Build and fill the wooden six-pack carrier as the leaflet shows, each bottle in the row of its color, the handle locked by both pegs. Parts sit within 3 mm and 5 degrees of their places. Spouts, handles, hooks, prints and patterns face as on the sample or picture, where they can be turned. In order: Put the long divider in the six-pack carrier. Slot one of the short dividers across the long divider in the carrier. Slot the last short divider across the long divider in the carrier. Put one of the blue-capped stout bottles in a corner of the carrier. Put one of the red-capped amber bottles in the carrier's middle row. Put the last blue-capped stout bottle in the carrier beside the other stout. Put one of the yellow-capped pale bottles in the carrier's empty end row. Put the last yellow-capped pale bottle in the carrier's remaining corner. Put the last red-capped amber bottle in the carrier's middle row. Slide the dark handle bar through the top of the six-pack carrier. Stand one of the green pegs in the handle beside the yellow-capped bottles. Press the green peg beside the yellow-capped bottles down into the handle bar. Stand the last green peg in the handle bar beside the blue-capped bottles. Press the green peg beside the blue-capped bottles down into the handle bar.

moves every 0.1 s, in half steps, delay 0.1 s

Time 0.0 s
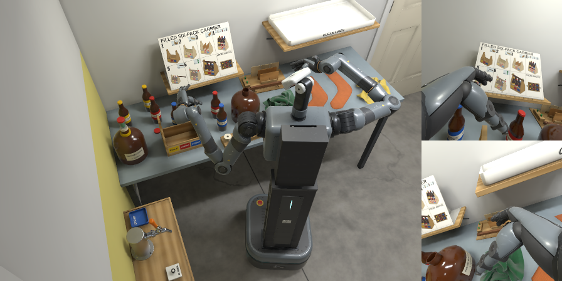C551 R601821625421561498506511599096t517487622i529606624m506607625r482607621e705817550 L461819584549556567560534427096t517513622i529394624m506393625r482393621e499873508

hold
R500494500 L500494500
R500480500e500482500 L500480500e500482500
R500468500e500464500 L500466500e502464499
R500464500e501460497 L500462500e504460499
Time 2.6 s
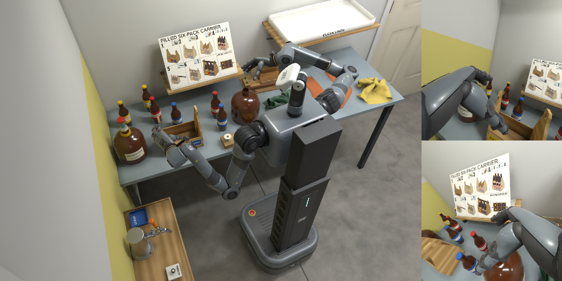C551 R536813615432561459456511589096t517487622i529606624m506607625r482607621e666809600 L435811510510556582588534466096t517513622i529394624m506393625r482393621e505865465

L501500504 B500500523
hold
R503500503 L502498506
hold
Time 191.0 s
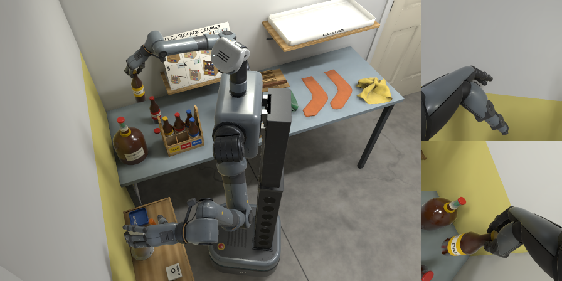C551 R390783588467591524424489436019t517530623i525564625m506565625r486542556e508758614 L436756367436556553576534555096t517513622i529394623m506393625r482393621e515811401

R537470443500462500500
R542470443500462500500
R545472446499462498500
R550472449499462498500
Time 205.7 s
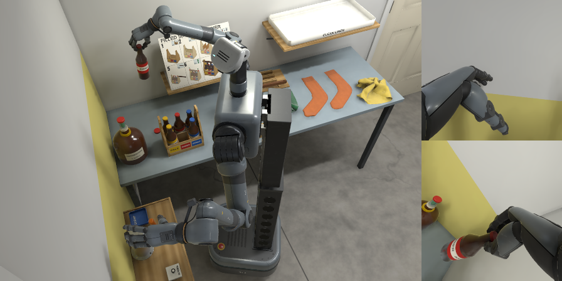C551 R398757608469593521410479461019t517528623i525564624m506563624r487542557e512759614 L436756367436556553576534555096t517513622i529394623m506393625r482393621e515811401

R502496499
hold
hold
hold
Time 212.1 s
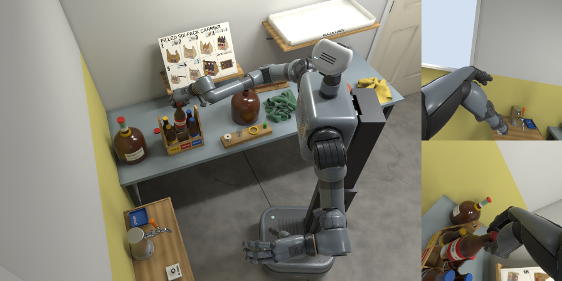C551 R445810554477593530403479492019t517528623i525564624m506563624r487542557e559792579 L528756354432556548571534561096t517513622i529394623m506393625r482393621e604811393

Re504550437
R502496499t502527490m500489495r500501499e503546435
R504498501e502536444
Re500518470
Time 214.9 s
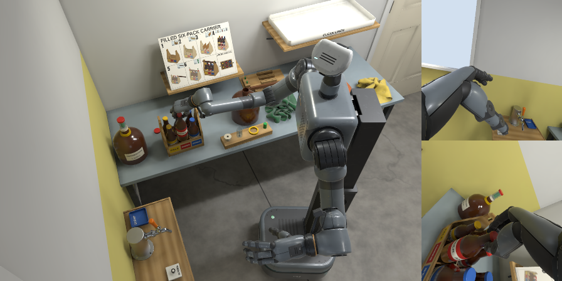C551 R444830554480593529402482492019t516528623i525564624m506563624r486543556e563805561 L528756354432556548571534561096t517513622i529394623m506393625r482393621e604811393

hold
R502496499
hold
hold
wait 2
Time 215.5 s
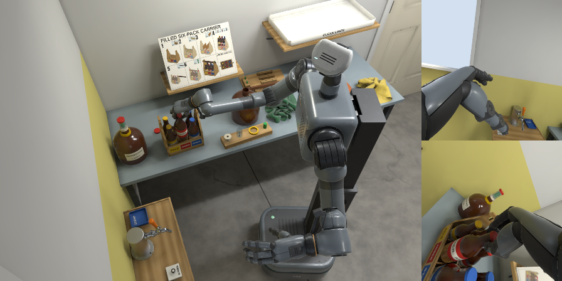C551 R443830554480593529402482492019t516528623i525564624m506563624r486543556e563805561 L528756354432556548571534561096t517513622i529394623m506393625r482393621e604811393

R502494499
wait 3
R499504503
R497516503497500499500
R497526503497500497500
R498532505496500495500
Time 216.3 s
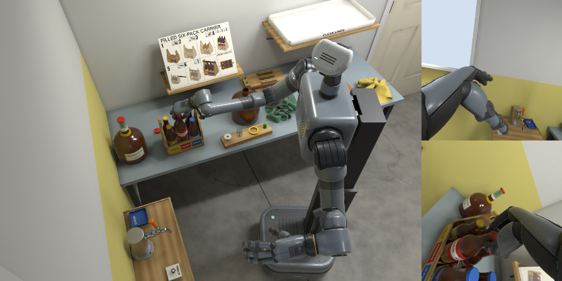C551 R443834555481594528402483492019t516528623i525564624m506563624r486543556e562805561 L528756354432556548571534561096t517513622i529394623m506393625r482393621e604811393

R499540503
R503542501
R504536499
R504526499
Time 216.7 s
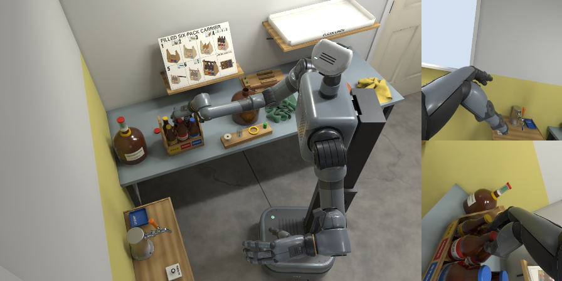C551 R443842555483595527402484492019t516528623i525564624m506563624r486543556e562805560 L528756354432556548571534561096t517513622i529394623m506393625r482393621e604811393

R504518499
R502512499
R502504499
hold
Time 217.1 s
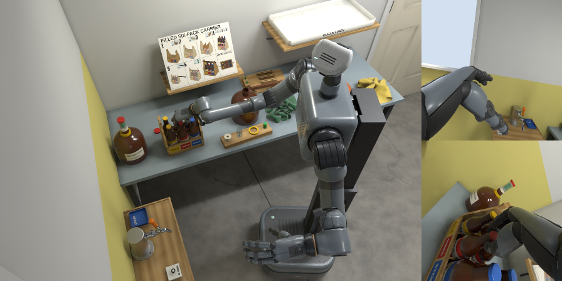C551 R443847555483595527402484492019t516528623i525564624m506563624r486543556e563806559 L528756354432556548571534561096t517513622i529394623m506393625r482393621e604811393

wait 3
R500500500t502514496i500493498m500494498
Rt500499500i500499500m500499500
Ri500501500m500501500
Rt500499500i500502500m500502500
Rt500499500i500502500m500502500
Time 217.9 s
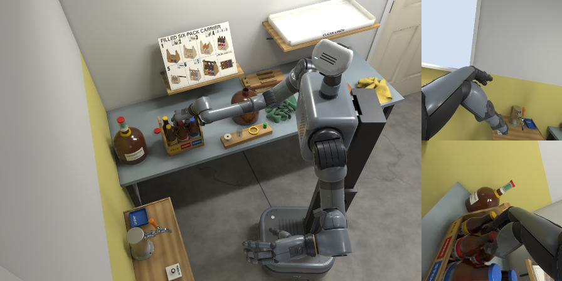C551 R443846555482595527402484492022t516526623i525565624m506564624r486543556e563806559 L528756353432556548571534561096t517513622i529394623m506393625r482393621e604811393

Rt500498500i500502500m500502500
Rt500492500i501509500m500509500r500498504
Rt500492500i501512500m500512499r500497506
Ri501509500m500509500r500498507
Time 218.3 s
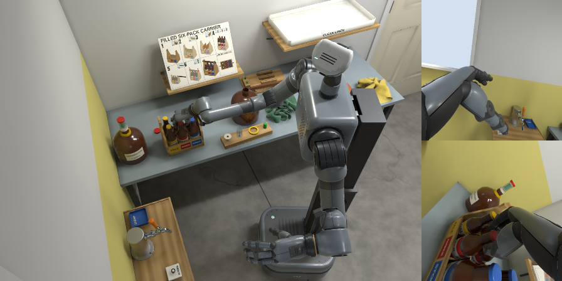C551 R443847555482595527402484492038t516520623i526575625m506574624r487541560e563806559 L528756353432556548571534561096t517513622i529394623m506393625r482393621e604811393

Rt501497500i500502500m500503500r500499506
Rm500499500r500500504
Ri500498500
Rm500499500r500500501
Rr500500501
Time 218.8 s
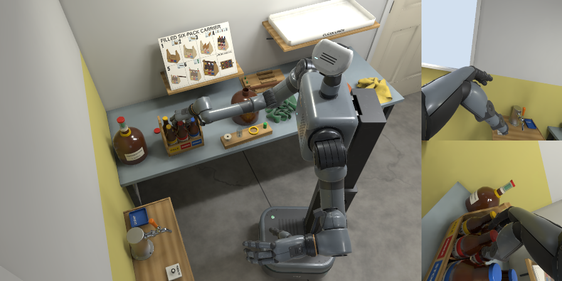C551 R443847555482595527402484492043t517517623i526576625m506576624r487540566e563806559 L528756353432556548571534561096t517513622i529394623m506393625r482393621e604811393

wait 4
R500502500
hold
hold
hold
R500486500t500505500i500495500m500495500
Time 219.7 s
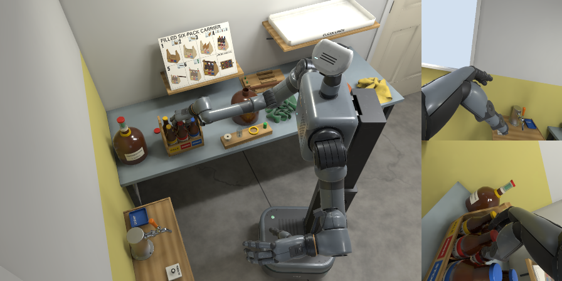C551 R443847555482595527402484492043t517517623i526576625m506576624r487540567e563806559 L528756353432556548571534561096t517513622i529394623m506393625r482393621e604811393

R500470500
R501444502i500495500m500495500
R506424506497504499500t500501500i500499500m500499500
R519408517495508498500t500510498i500495499m500496499r500500498
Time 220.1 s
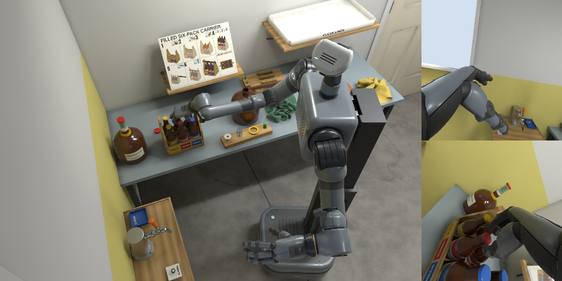C551 R443836556483595527402484493033t517522623i526571625m506571624r487540567e562805561 L528756353432556548571534561096t517513622i529394623m506393625r482393621e604811393

R534408526493514498500t500499500i500499500m500500501r500500501
R553424543490522497500t500507499i500496499m500496499r500500499
R568444557486528496500t500497501i500502500m500501500r500500501
R577470564484532497500m500501500e546512518
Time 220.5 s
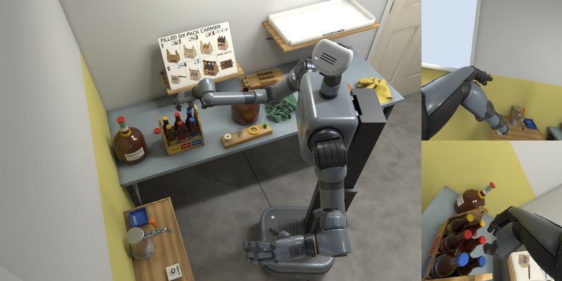C551 R452821562487596523401485506025t517527623i525568624m506568624r487540566e565805564 L528756353432556548571534561096t517513622i529394623m506393625r482393621e604811393

R581490567484534497500i500502501e554514515
R581502569485536499500
R581504567485536499500
R581506567484534501500
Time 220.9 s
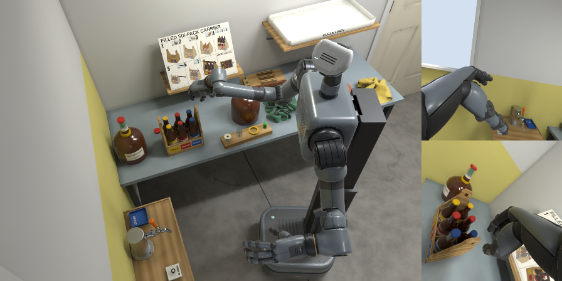C551 R469818576492599514406488532030t517524623i526570625m506570624r487540567e576808566 L528756354432556548571534561096t517513622i529394623m506393625r482393621e604811393

R581506567484534501500
R582508567484534503500
R582508567486534503500
R582506567487534505500
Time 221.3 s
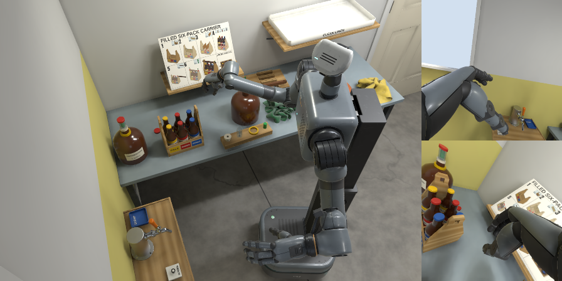C551 R488820592492600502419492558030t517523624i526570625m506570624r487540567e592812564 L528756353432556548571534561096t517513622i529394623m506393625r482393621e604811393

R582506567486534507500
R582506567486534507500
R582506565487534506500
R582506565488534508500
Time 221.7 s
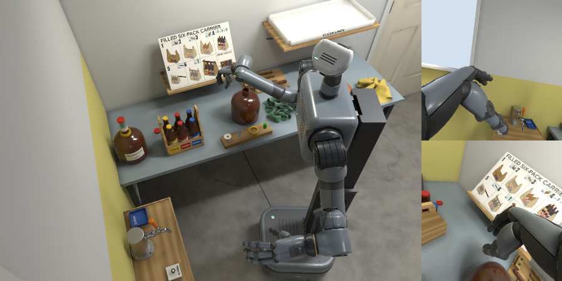C551 R506821606485599494437495577030t517523624i526570625m506570624r487540567e603814559 L528756353432556548571534561096t517513622i529394623m506393625r482393621e604811393

R584506566489534510500
R584510566489532510500e541500479
R584516564489532510500e540498480
R582528565491530510500e550492487
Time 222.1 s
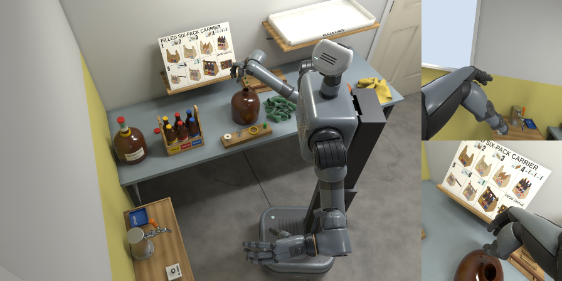C551 R521822618477597490455498589030t517523624i526570625m506570624r487540567e610814555 L528756353432556548571534561096t517513622i529394623m506393625r482393621e604811393

R579540564495526510500e559486492
R575554559496520508500e556486489
R569562552496516506500e555482494
R561574549498512505500e545484495
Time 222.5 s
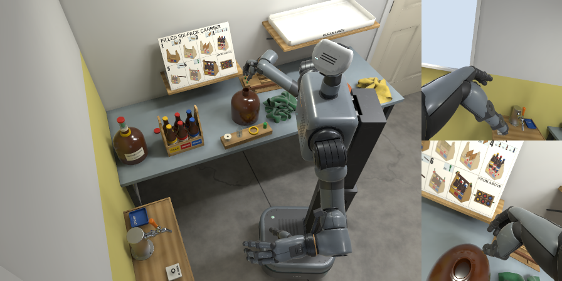C551 R538832632469594490472501596030t517523624i526570625m506570624r487540567e621812553 L528756353432556548571534561096t517513622i529394623m506393625r482393621e604811393

R554582545e526490491
R548588541501504502500e513496489
R547588537502502499500
R550584542504502501500
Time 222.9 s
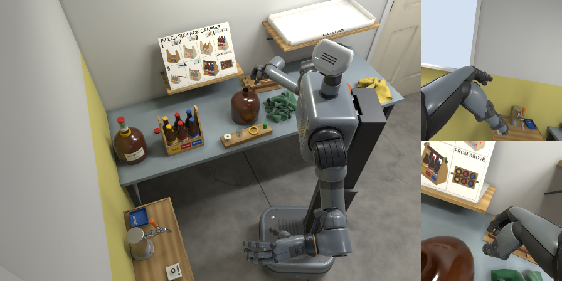C551 R550852642467594491476501597030t517523624i526570625m506570624r487540567e628809552 L528756353432556548571534561096t517513622i529394623m506393625r482393621e604811393

R558572550509500501500
R566554557513500502500
R574534566518500504500
R575516569523500505500
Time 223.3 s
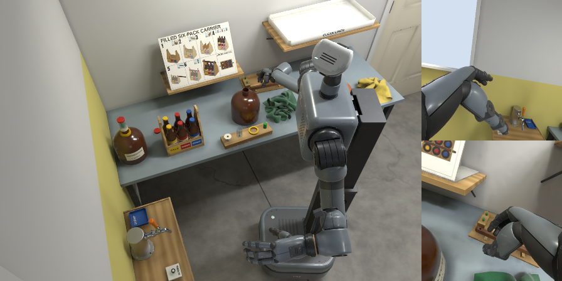C551 R564865655465594499476492597030t517523624i526570625m506570624r487540567e631807555 L528756353432556548571534561096t517513622i529394623m506393625r482393621e604811393

R577504571525500504500
R578500572523502505500
R572504568517500505500
R550522553498500501500
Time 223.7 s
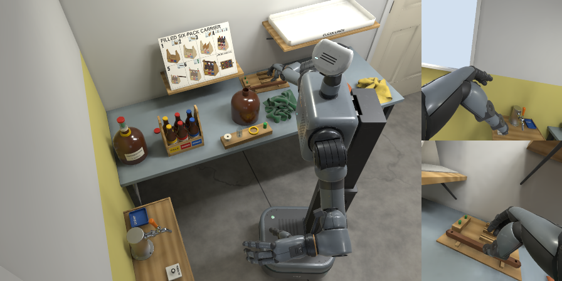C551 R580866670461591514477476594030t517523624i526570625m506570624r487540567e637800563 L528756353432556548571534561096t517513622i529394623m506393625r482393621e604811393

R529540534480500496500
R510548518472500493500
R501544508471500491500
R497532503477500495500
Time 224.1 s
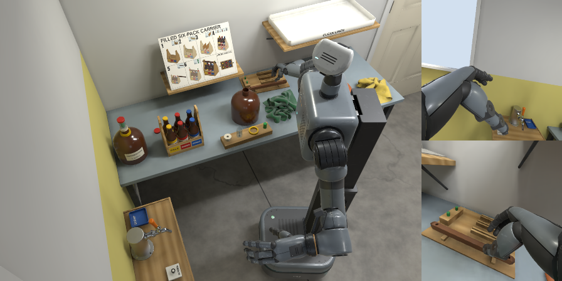C551 R585875675465594498476493597030t517523624i526570625m506570624r487540567e634792577 L528756354432556548571535561096t517513622i529394623m506393625r482393621e604811393

R498518501486502496500
R499510498
R500502500497500499500
hold
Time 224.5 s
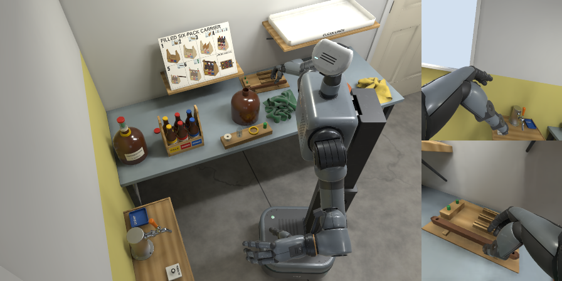C551 R585878675467594492477500597030t517523624i526570625m506570624r487540567e632791580 L528756353432556548571534561096t517513622i529394623m506393625r482393621e604811393

hold
hold
R492504501t500505500i499494500m500495500
R486512503502500499500
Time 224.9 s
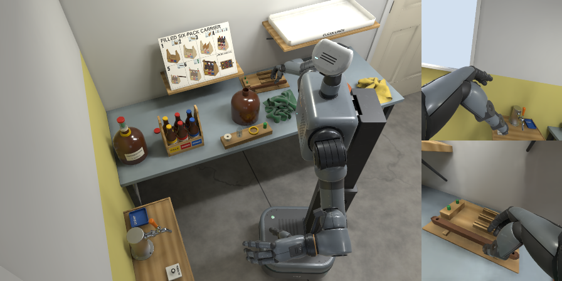C551 R585878675467594491477501597030t517524624i526570625m506570624r487540567e631791580 L528756354432556548571535561096t517513622i529394623m506393625r482393621e604811393

R488526502t500505500i499494500m500495500
R496538499t500504500i499494500m500495500
R498536501t500504500i499494500m500495500
R500524500t500504500i499494500m500495500
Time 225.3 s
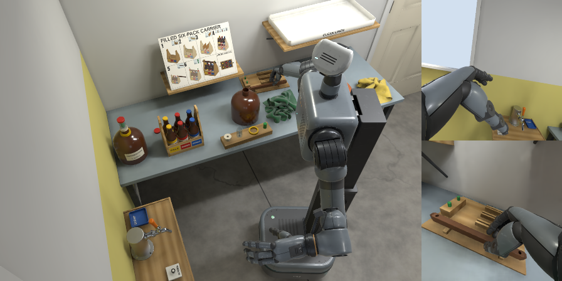C551 R582885675467594492477500597014t517530624i525560625m506562624r487540567e625794582 L528756354432556548571534561096t517513622i529394623m506393625r482393621e604811393

R502512499t500504500i500500499m500495500
R502504499t500499500m500495500
Rt500502499i500496499m500500499
Rt501511497i499491499m500496498r500500498
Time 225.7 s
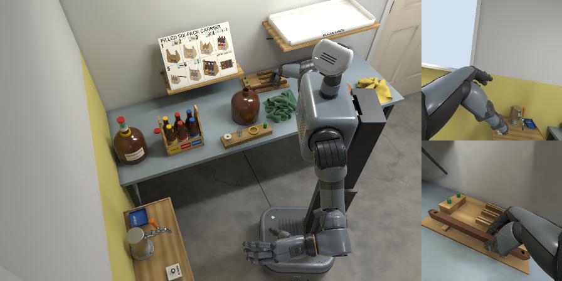C551 R583886675467594492476500597012t517530624i525559624m506558625r487540567e624794582 L528756353432556548571534561096t517513622i529394623m506393625r482393621e604811393

Rt502522493i499488497m500492496r500500497
Rt503527490i499486495m500489495r500500497
Ri499486494r500500497
Rt503526490i499485494m500489495r500500497
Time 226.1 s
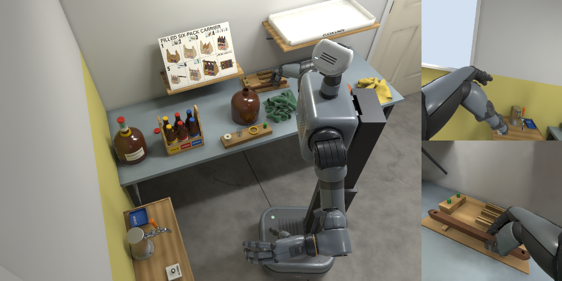C551 R583886675467594492477500597008t517533623i524558625m506558624r487540564e624794582 L528756353432556548571534561096t517513622i529394623m506393625r482393621e604811393

Rr500500497
Rr500500497
R500498500
R500488500r500501497
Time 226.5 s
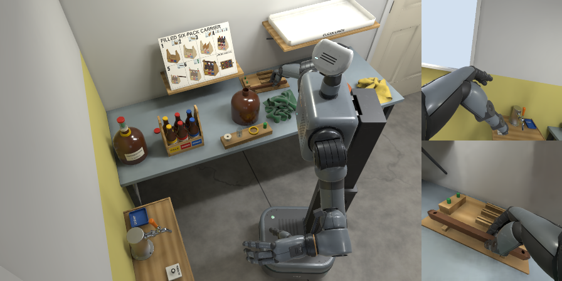C551 R583886675467594492477500597008t517533623i524557625m506558624r487540560e624794582 L528756353432556548571534561096t517513622i529394623m506393625r482393621e604811393

R500474500
R500460500505500502500
R501450497512500504500r500501499
R502442495521500505500
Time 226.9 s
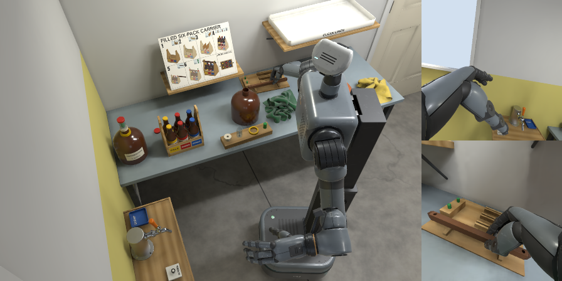C551 R583880675466594495477497597008t517533623i524557625m506558624r487541557e628793580 L528756354432556548571535561096t517513622i529394623m506393625r482393621e604811393

R499436492530500507500
R484440478530500507500
R465452461521500505500
R442472444503500501500
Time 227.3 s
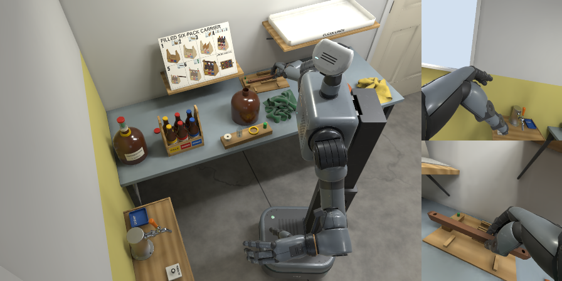C551 R579866671462592514477477595008t517533623i524557625m506558624r487542557e636800564 L528756354432556548571535561096t517513622i529394623m506393625r482393621e604811393

R425490431487500498500
R419498426477500495500
R419494426475500496500
R425474429478500497500
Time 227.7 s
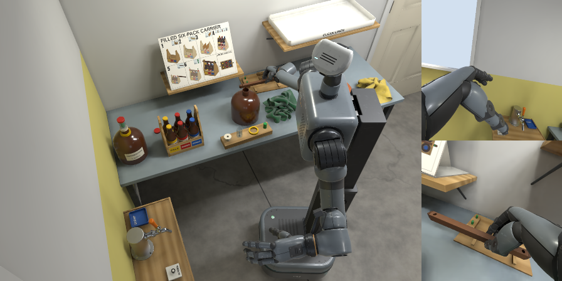C551 R563864655465594501477490597008t517533623i524557625m506558624r487542557e631807555 L528756354432556548571534561096t517513622i529394623m506393625r482393621e604811393

R435452434482500496500
R449424446489498498500
R462406458493498498500
R472396467
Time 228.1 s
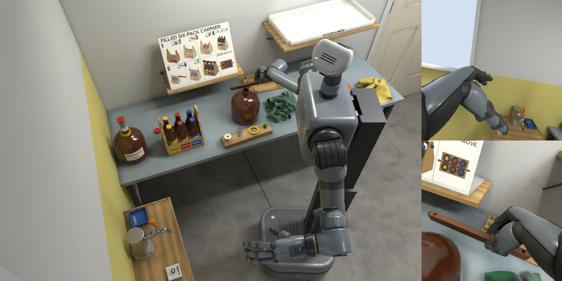C551 R551849643467594493477499597008t517533623i524557625m506558624r487542557e630808553 L528756353432556548571534561096t517513622i529394623m506393625r482393621e604811393

R476392472
R477392470e510490522
R473396465e505490526
R463406456500496500500
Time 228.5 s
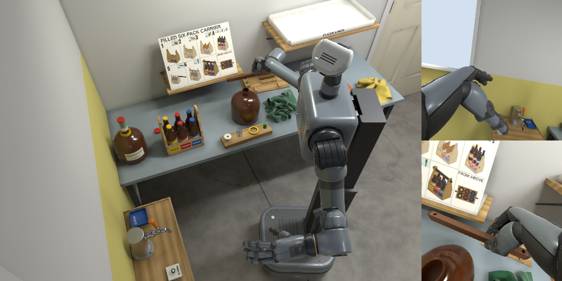C551 R546827636467594492477500597008t517533623i524557625m506558624r487542557e631806556 L528756354432556548571535561096t517513622i529394623m506393625r482393621e604811393

R453416444t504526490i499484494r500501499
R442440431499494503500
R434466419499492503500
R431492416498492501500
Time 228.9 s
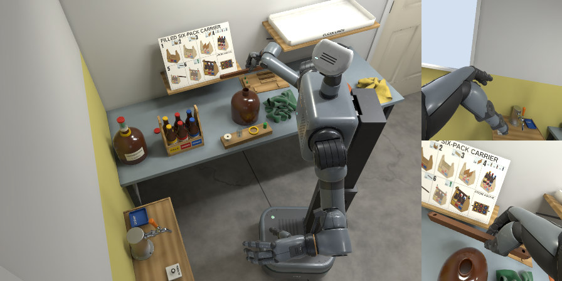C551 R534813622466594491473499596008t517533624i524557625m506558624r486543556e626808559 L528756354432556548571535561096t517513622i529394623m506393625r482393621e604811393

R431512416498492501500e474514492
R430524414499492503500e476514487
R433532415499492503500e475514483
R435544421498492501500
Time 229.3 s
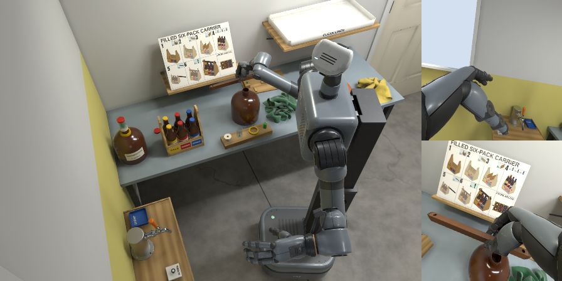C551 R519817603466593489468500595008t517533624i524557625m506558624r486543556e621811556 L528756353432556548571534561096t517513622i529394623m506393625r482393621e604811393

R439556428500494500500
R453568442500494500500
R467572459i499484493m500490496
R484558478
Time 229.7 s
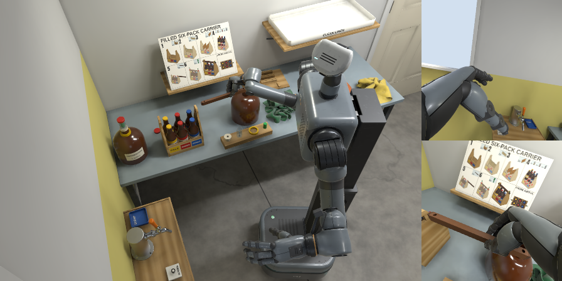C551 R509831590467594488464500593008t517533624i524557625m506558624r486543556e617814550 L528756353432556548571534561096t517513622i529394623m506393625r482393621e604811393

R495538493
R500520500
hold
hold
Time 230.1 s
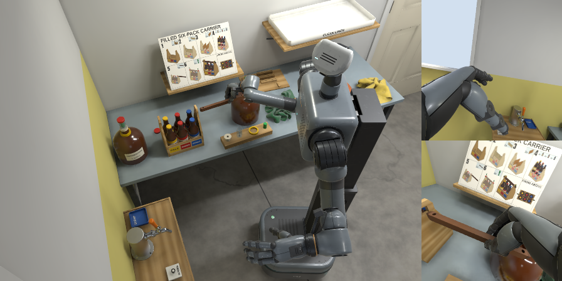C551 R508836589467594488464500593008t517533624i524557625m506558625r486543556e618814549 L528756354432556548571535561096t517513622i529394623m506393625r482393621e604811393

hold
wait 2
R497498499501500502500
R493496498501502502500
R490496497503502501500
